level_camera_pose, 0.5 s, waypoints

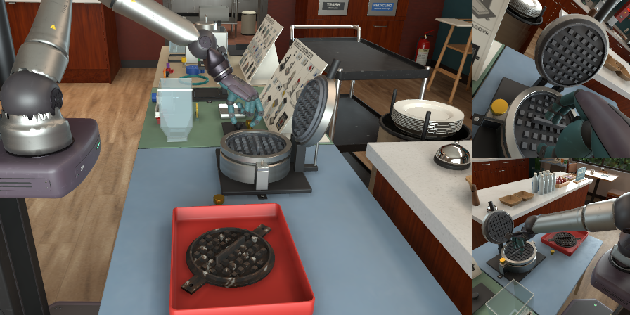R 31 437 1141, 0 100 1, 98 1 -20, 38, tips 15 20 124, 24 74 126, 7 73 125, -10 40 66, -21 39 59. Base. Camera 581, 1 44 90, 100 -2 0
R508609535500600501598501480038t500500500i500500500m500500500r500500500l500500500 B500500500

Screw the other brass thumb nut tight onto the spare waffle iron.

R495612486499600499600501502038l501500500
